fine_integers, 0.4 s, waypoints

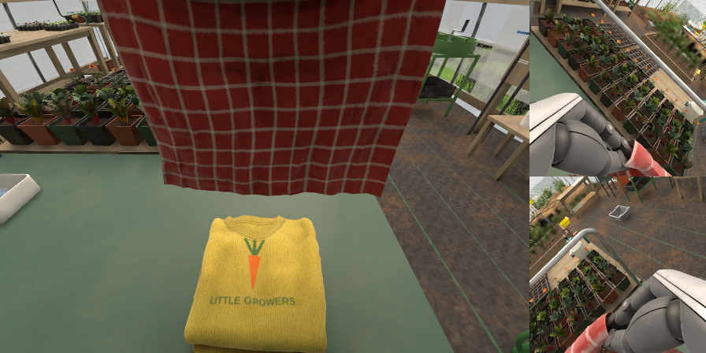R 460 -153 491, 52 77 -37, 63 -63 -45, 0, tips 14 41 125, 21 48 125, 5 47 124. L 457 159 491, 53 -76 -37, -62 -65 44, 0, tips 11 -45 124, 22 -47 125, 2 -50 125. Base. Head 0 40. Camera 206 -2 450, 77 0 -64, 0 -100 0
46018,-15339,49130,-20491,-5026,-10595,0,1439,4070,12493,2132,4814,12496,509,4706,12414,45746,15903,49089,20646,-4946,10774,0,1131,-4475,12405,2181,-4719,12464,171,-4964,12491,0,0,0,-4,6989

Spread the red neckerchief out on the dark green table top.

45933,-15190,49155,-20504,-5030,-10652,23,1946,7457,10778,1833,2602,11322,495,3821,11903,45677,16059,49098,20638,-4946,10774,0,1864,-7616,10826,1823,-2736,11430,483,-3877,11949,-1855,4918,17,-3,6992
